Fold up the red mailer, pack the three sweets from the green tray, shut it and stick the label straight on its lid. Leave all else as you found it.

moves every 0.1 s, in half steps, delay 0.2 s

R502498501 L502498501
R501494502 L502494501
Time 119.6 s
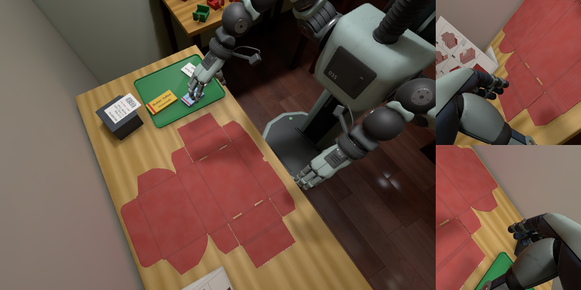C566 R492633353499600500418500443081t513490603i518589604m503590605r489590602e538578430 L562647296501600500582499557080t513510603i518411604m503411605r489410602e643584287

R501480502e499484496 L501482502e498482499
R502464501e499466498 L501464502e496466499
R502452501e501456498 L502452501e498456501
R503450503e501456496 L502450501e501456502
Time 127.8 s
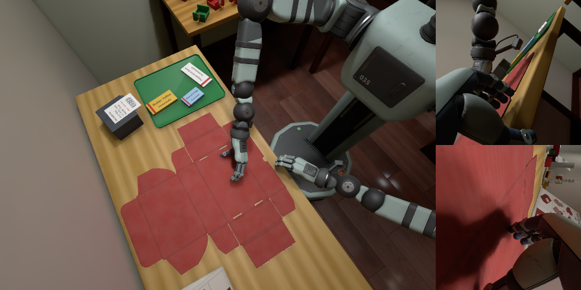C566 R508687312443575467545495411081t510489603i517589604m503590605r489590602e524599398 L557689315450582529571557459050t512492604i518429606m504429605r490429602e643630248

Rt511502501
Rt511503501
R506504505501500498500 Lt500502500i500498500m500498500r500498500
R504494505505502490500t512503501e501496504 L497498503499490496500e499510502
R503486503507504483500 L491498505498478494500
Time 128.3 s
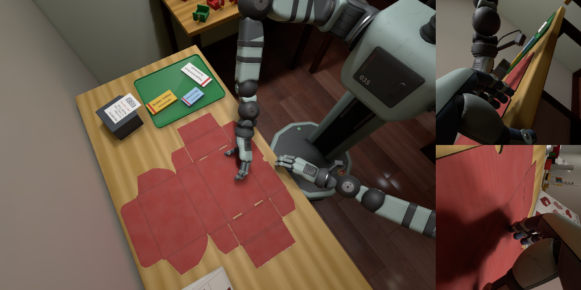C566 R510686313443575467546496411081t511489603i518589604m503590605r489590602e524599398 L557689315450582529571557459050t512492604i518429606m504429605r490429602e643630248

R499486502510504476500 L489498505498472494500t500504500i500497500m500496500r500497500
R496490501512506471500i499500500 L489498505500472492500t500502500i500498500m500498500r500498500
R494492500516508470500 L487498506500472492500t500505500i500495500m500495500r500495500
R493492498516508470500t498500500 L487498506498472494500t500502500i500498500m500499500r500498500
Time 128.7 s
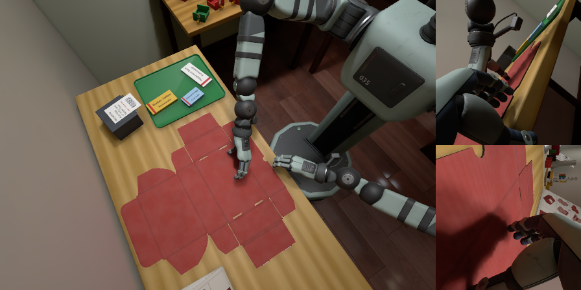C566 R510685313455586475542495409081t521491604i519589604m503590605r489590602e525595398 L555689315450585519580553473057t512495604i518426606m503426605r490425602e640633249

R494492500514506469500t492498500 L489498505498472494500t500505500i500496500m500496500r500496500
R494492500514506469500t491498499 L489496505500474492500t501502500i500498500m500498500r500498500
R494494500516506470500 L488496508500474492500t501505500i500495500m500495500r500495500
R494494500516506470500t497499500 L487498506498472494500t500502500i500498500m500498500r500498500
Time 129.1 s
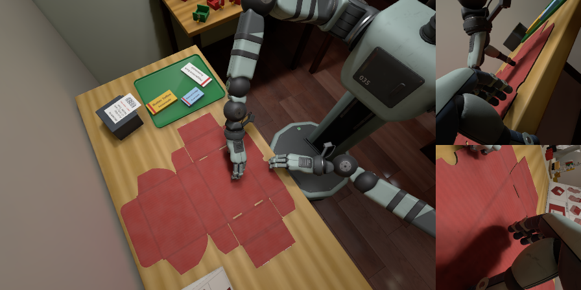C566 R509683313476596487536496407081t516490604i518589604m503590605r489590602e526594395 L552689316453588508587548490065t512499605i518422606m503422605r490422602e634635252

R494494500514506471500 L489498505498472494500t500505500i500496500m500495500r500495500
R496496499513506473500 L489498505498472492500t500502500i500499500m500498500r500498500
R498498501509504483500 L489498505498472492500t500505500i500495500m500495500r500495500
L489500505500472492500t500502500i500498500m500498500r500498500
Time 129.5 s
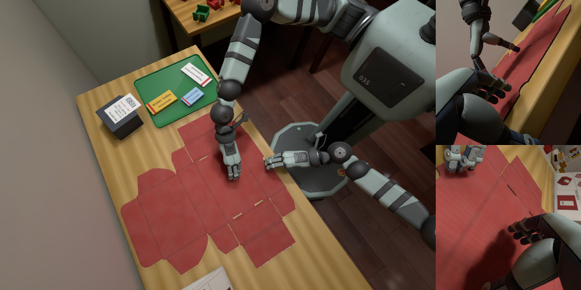C566 R508683313497600499531499405081t513489603i518589604m503590605r489590602e526597391 L549688316457590498590543509073t513504605i518418606m503418605r489417602e625638256

L489502505500474494500t500504499i500495499m500495500r500495500
L490506503498476494500t500504499i500496499m500494500r500495500
L495512504499484496500t500504499m500495500
L501520502
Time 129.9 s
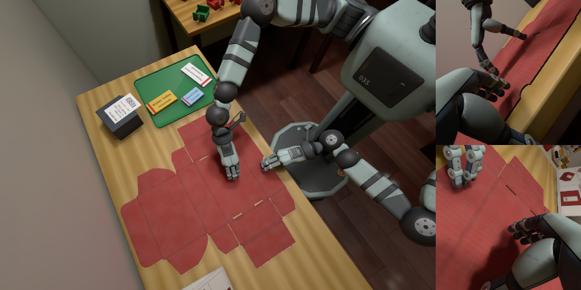C566 R508683313500600500531500405081t513489603i518589604m503590605r489590602e526598390 L546689317463592490589538526080t513508604i518413605m503413605r489412602e621647262

L502514499
hold
hold
hold
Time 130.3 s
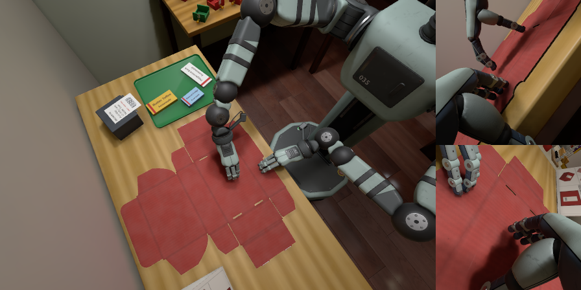C566 R508683313500600500531500405081t513489603i518589604m503590605r489590602e526598390 L546691317464593488588538529080t512510603i518411604m503410605r489410602e619645262

L517502507
L532504515
L539502519
L544502520m500503501
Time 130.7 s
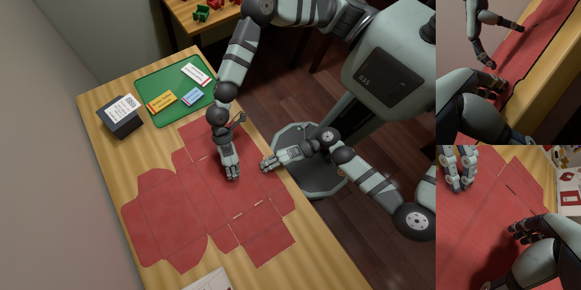C566 R508683313500600500531500405081t513489603i518589604m503590605r489590602e526598390 L549692318464593488588538528080t512511603i518410604m503408605r489410602e616641262

L546504520m500504501
L545504518i499502501e471464513
L540504515m500506501e475472514
L531502512m500503500e483484512
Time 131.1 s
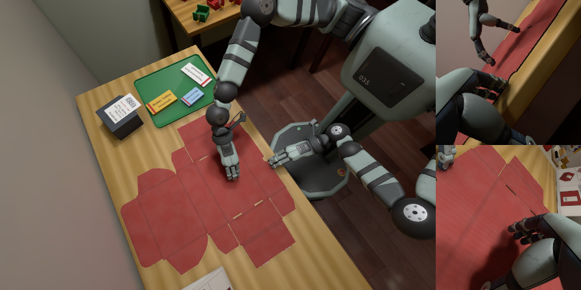C566 R508683313500600500531500405081t513489603i518589604m503590605r489590602e526597390 L558692322464593488588538528080t512511603i518411604m503409605r489410602e609632265

L519502507500500500500e493496506
L509502503i501500500
Lm500503501
hold
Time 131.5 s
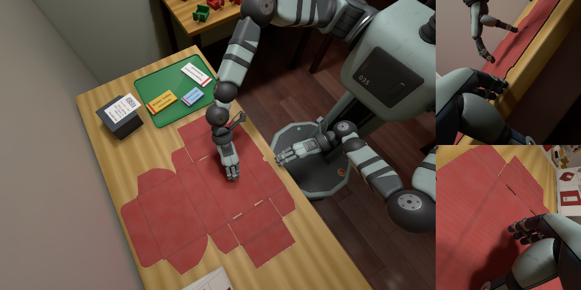C566 R508683313500600500531500405081t513489603i518589604m503590605r489590602e526598390 L562693323464593488588538528080t512510603i517410604m503409605r489410602e606629267

hold
Li500501501
Lm501504501
Li500502501m501505501
hold
hold
R502498501 Lm500505501
hold
hold
hold
hold
Lm500506501
hold
hold
hold
hold
hold
Lm500506501
hold
hold
hold
Lm500507501
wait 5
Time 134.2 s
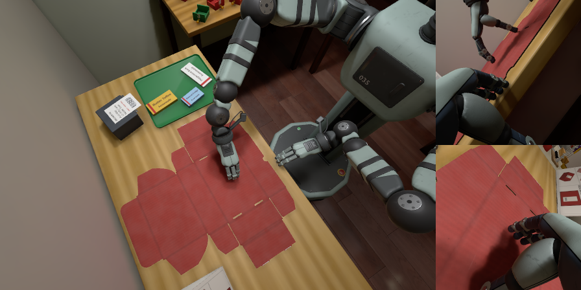C566 R508683314500600500531500405081t513489603i518589604m503590605r489590602e526598390 L562693323464592488588538528080t512511603i517411604m503410605r489410602e606628267

Li499500500
hold
hold
hold
hold
Li500501500
hold
hold
Li501500500
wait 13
Lm501507501
hold
hold
hold
hold
Lm500507501
hold
hold
hold
hold
hold
hold
hold
hold
hold
hold
Lm500507502
hold
hold
Lm500507501
hold
hold
hold
hold
hold
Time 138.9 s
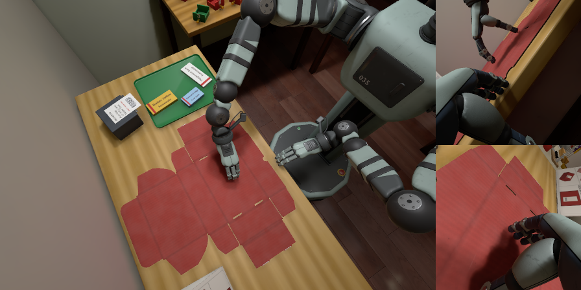C566 R508683314500600500531500405081t513489603i518589604m503590605r489590602e526598390 L562693323464592488588538528080t512511603i518411604m503411605r489410602e606628267

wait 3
Lm500506500
hold
hold
L501480496
L496458487498502499500t500498500i500506501r500502500
L491446469491512498500t500495501m500503500r500505500
L485448458487522498500t500495501
L488464466487518500500t500496501r500504500
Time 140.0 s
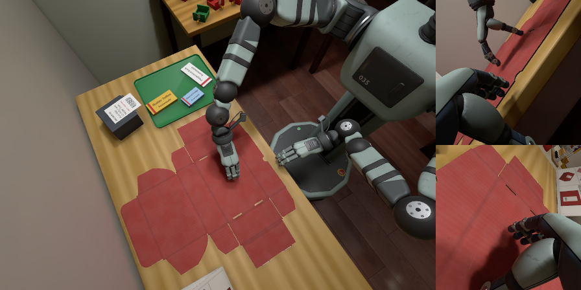C566 R508683314500600500531500405081t513489603i518589604m503590605r489590602e526598390 L560685320464592487589538524080t513508604i518416605m503416606r489412602e613630261

L493482477492510500500
L492490488496508499500
L492494488496506499500e549560498
L492494488494506500500e546564507
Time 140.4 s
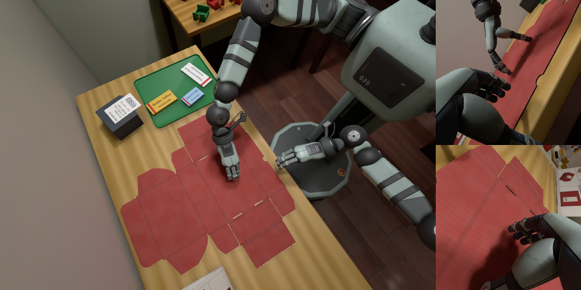C566 R508683313500600500531500405081t513489603i518589604m503590605r489590602e526598390 L558680314463592485591539512075t513505605i518417605m503417605r489416602e627639255

L491492492496508501500e550582520
L495494489496506501500e559598537
L492490494494508502500e558614562
L490490495494508502500e559626591
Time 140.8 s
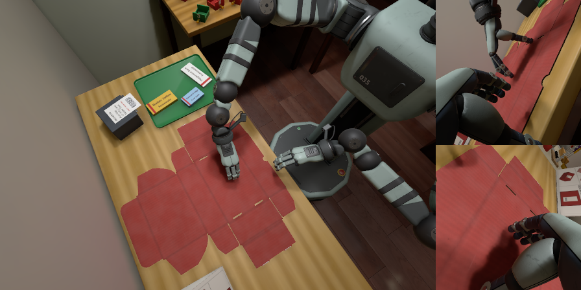C566 R508683313500600500531500405081t513489603i518589604m503590605r489590602e526597390 L555678312462591484592539507075t513504605i518417605m503417605r489416602e638656259

L492494486494506500500e558622616
L490498480494504500500e545604635
L489502472e526574622
L488502472496502501500e502526549
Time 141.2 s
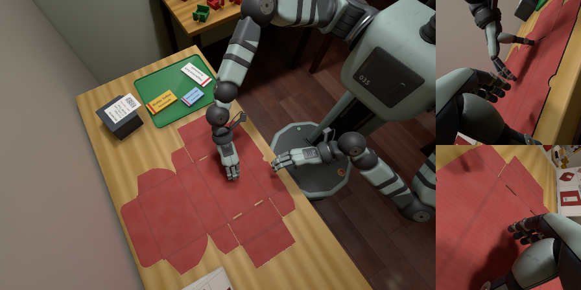C566 R508683314500600500531500405081t513489603i518589604m503590605r489590602e526597390 L552676309461590482592540500075t513504605i518417605m503417605r489416602e649681283

L490504474496502499500e483488478
L489502476498502499500e475468445
L489502476498504499500e476462440
L488500481498504499500e482470453
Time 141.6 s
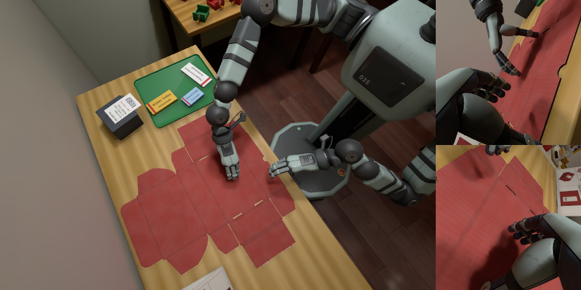C566 R508683313500600500531500405081t513489603i518589604m503590605r489590602e526598390 L549677303461590480592540498075t513504605i518417605m503417605r489416602e648682284

L485500479498504499500e485478471
L466500458494510500500e482462453
R499498502 L446500433490514501500e477436430
R480498504497502505500 L435500417489516499500e474422426
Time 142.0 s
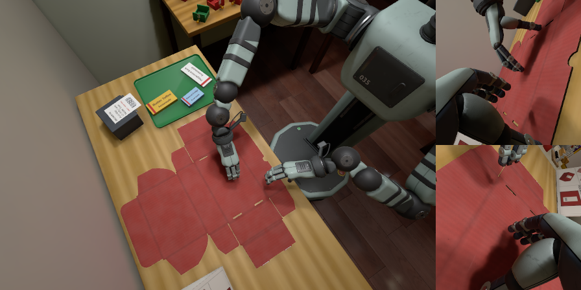C566 R508683314500600500531500405081t513489603i518589604m503590605r489590602e526597390 L544677297460589479592539492075t513504605i518417605m503417605r489416602e644674274

R459496508493504511500 L435500415489516499500e473420437
R436496517489508514500 L435498417488518502500e470422450
R417494523487510519500 L436498419488518502500e466426462
R407492524485510521500 L436498419487516500500e456430473
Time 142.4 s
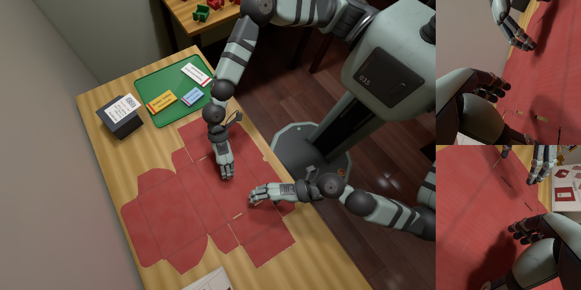C566 R499682315494600496528498404081t513489603i518589604m503590605r489590602e525598393 L529678279458588477590537477075t513504605i518417605m503417605r489416602e638657260

R403492523484510522500 L436500419487516500500
R403492523484510522500 L436500419487518500500
R404492523485510521500 L439502422487518500500
R418496520487510519500 L451504433490514501500
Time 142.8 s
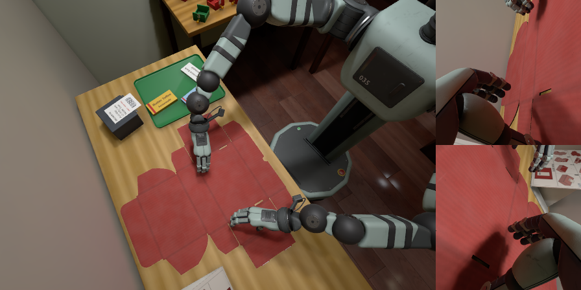C566 R477680320477596485521490403081t513489603i518589604m503590605r489590602e523604397 L514678261455586474586534462075t513504605i518417605m503417605r489416602e627645258

R436500515490508516500 L462508451494510500500
R461510510493506511500 L479514471496504499500
R485518505 L494522487498502501500
R497524503499500502500 L503528495
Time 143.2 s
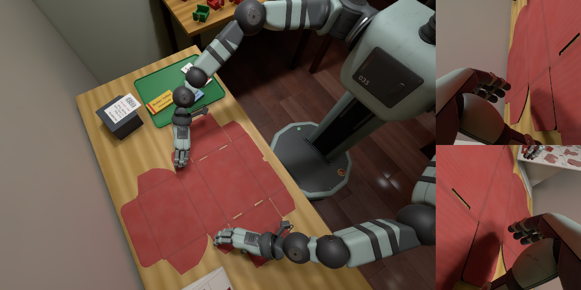C566 R462681323466592480517485403081t513489603i518589604m503590605r489590602e522611398 L505680250453584473583531453075t513504605i518417605m503417605r489416602e615638262

R502524499 L504528501
R504516501 L503516503
R504508501 L504514499
Lt504500500
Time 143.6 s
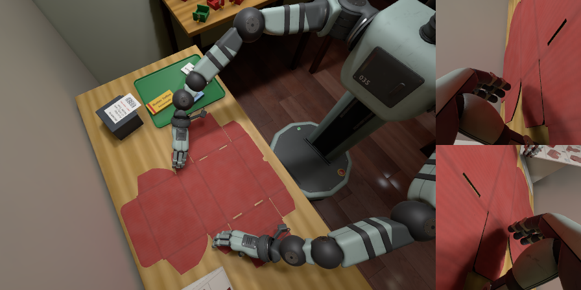C566 R462685323465591479517485403081t512489603i518589604m503590605r489590602e522615396 L505684250452584473582531453074t509504604i518417605m503417605r489416602e614640263

L503512497t505500500
hold
Rt502502501 Lt506500500
R506506505t503502501 L508510500t507500501
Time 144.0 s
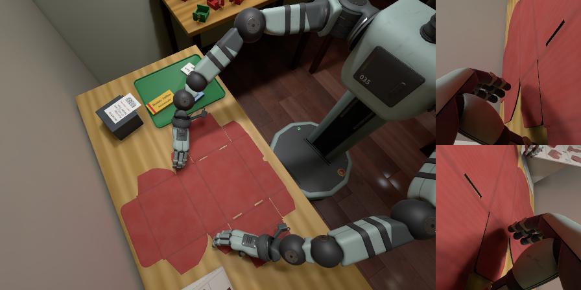C566 R462685323464591480517485403081t511488603i518589604m503590605r489590602e522615396 L505684249453584472583531453075t509504604i518417605m503417605r489416602e614639263

R516506510 L516508506
R527504515t504502501 L529506512t508501500
R538502516t506501501e497484532 L539506518t509503500
R543502518t508501501 L545506518t510504499
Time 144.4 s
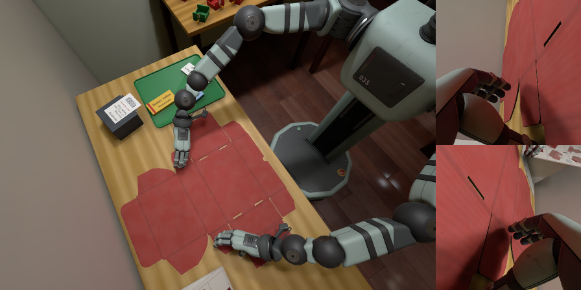C566 R464686324464591480517485403081t508490603i518589604m503590605r489590602e522612399 L507684250453584472582531453071t509501605i518417605m503417605r489416602e618641261

R545502518 L544506516t510505499
R544502516t509500500 L543506516t510506499
R544504516 L543508516t510507499
R543504516t509500500 L543508516t509507499
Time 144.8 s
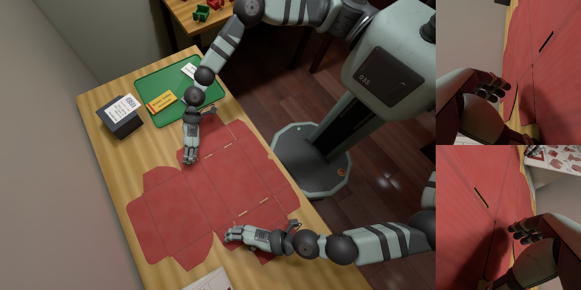C566 R472685327464591479518485403081t510490603i518589604m503590605r489590602e522607406 L515684253452583472582531453071t511501605i518417605m503417605r489416602e628643257

R540504515 L542508515
R531504512 L533510511t509507499
R517506507t508501501 Lt509507499
R507506504
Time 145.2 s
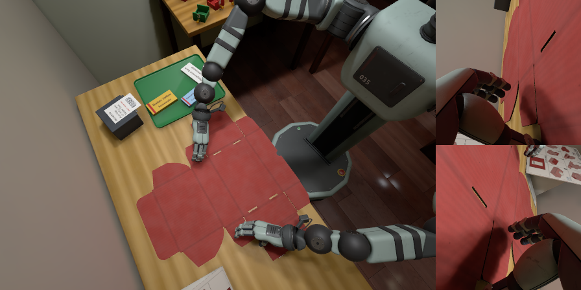C566 R479685330464591479518485403081t512489603i518589604m503590605r489590602e523604410 L523684256452583473582531452073t512503605i518417605m503417605r489416602e635643254

Rt508501500 L505510503t509508498
L507510502
hold
Rt508501500 Lt509508498
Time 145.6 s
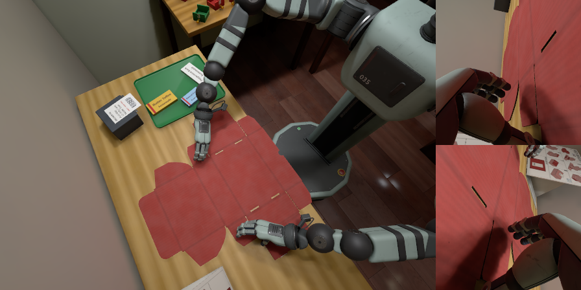C566 R480685330464591480518485403081t512489603i518589604m503590605r489590602e523603411 L523684256452584473582531452073t512503605i518417605m503417605r489416602e635643254

Rt510501500
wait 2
Rt510502500 Lt509508497
Rt510503500
hold
Rt506504501 Lt510507498
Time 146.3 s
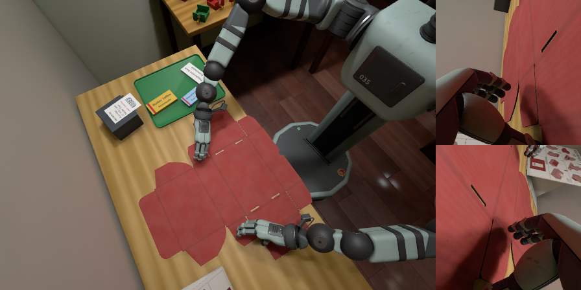C566 R480685330464591480518485403081t514489603i518589604m503590605r489590602e523603411 L523684256452584473582531452075t512505604i518417605m503417605r489416602e635643254

Rt505504501
Rt501504500
R505506503
Rt500504500
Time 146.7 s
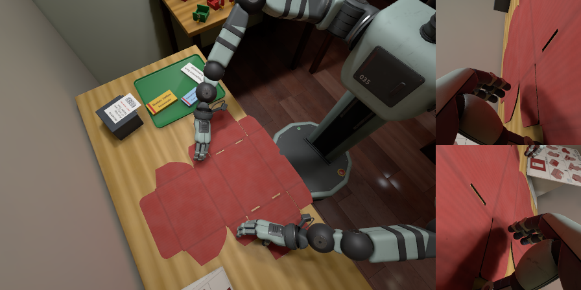C566 R480685330464591480518485403081t515490602i518589604m503590605r489590602e523603411 L523684256452584473582531452076t513506604i518417605m503417605r489416602e635643254

Rt502503501 Lt511506499
Rt503503501
Rt502503501 Lt509505499
hold
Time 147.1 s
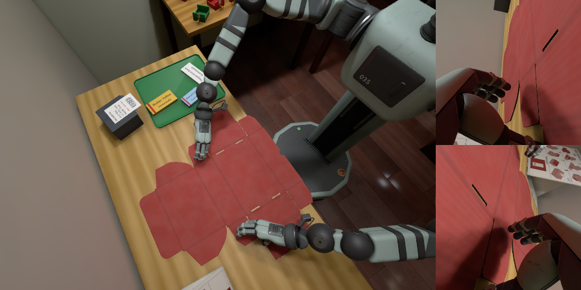C566 R480685330464591480517485403081t513490602i518589604m503590605r489590602e523603411 L523683256452584473582531452076t514506605i518417605m503417605r489416602e635643254

Rt500503501
Rt504503501 Lt508505498
Rt503503501
Rt502503501 Lt508504498
Rt503503501
Rt502503501 Lt508504499
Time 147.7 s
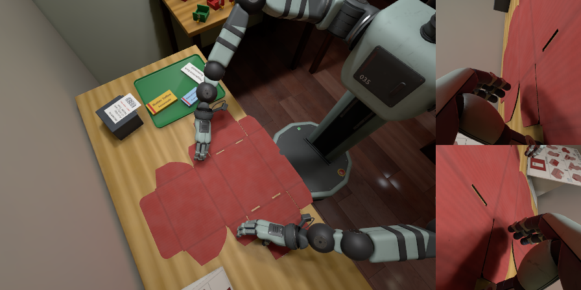C566 R480685330464591480517485403081t513490602i518589604m503590605r489590602e523603411 L523683256453584472582531452076t514506604i518417605m503417605r489416602e635643254

hold
Rt500503501 Lt509504499
Rt504503501 Lt508503499
Rt503503501
Rt502503501 Lt507503500
Rt503503500
R502502501t502503501 L505508503
R504486499 L505490503
